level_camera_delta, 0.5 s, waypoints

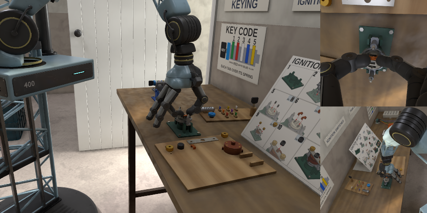R 93 318 828, 8 100 2, -95 9 -31, 9, tips 0 -18 158, 30 108 169, 0 14 160, -30 114 166. Camera 376, 1 33 94, 100 -3 0

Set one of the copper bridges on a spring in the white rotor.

R499498500500510500491t500501498i500501499m500496498r500500500
